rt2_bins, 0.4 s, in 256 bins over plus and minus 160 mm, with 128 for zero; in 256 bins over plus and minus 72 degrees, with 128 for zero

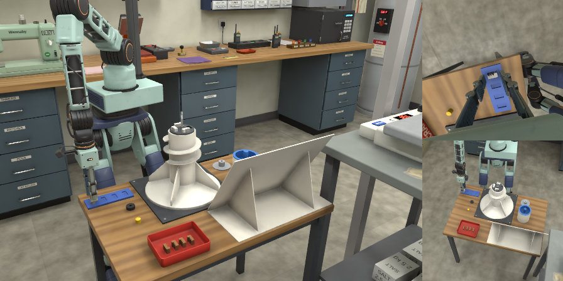R 295 -272 39, 1 0 -100, -99 14 -1, 40. Base. Camera 1421 -655 737, -71 58 -40, 63 77 1

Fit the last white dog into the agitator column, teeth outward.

0 129 128 120 128 128 128 181 128 128 128
